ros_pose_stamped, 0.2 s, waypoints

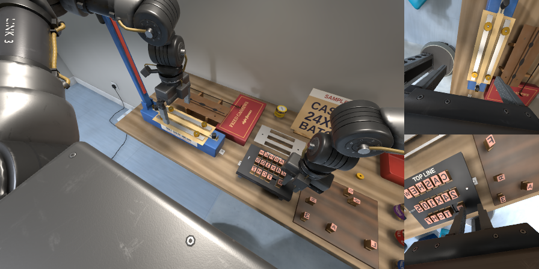R 426 -107 100, 0 0 -100, -17 -99 0, 27. L 431 331 209, 0 0 -100, 100 -2 0, 110. Base. Camera 114 39 622, 52 31 -80, 51 -86 0
right_pose: {position: {x: 0.4260, y: -0.1075, z: 0.0996}, orientation: {x: 0.996, y: -0.086, z: 0.002, w: 0.001}}
right_gripper: {position: 0.0270}
left_pose: {position: {x: 0.4306, y: 0.3314, z: 0.2087}, orientation: {x: -0.715, y: -0.699, z: 0.001, w: 0.000}}
left_gripper: {position: 0.1100}
base: {forward: 0.0000, left: 0.0000, turn_left: 0.000}

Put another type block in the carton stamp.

right_pose: {position: {x: 0.4202, y: -0.1434, z: 0.0927}, orientation: {x: 0.969, y: -0.246, z: 0.002, w: 0.001}}
left_pose: {position: {x: 0.4307, y: 0.3305, z: 0.2089}, orientation: {x: -0.715, y: -0.699, z: 0.000, w: 0.000}}
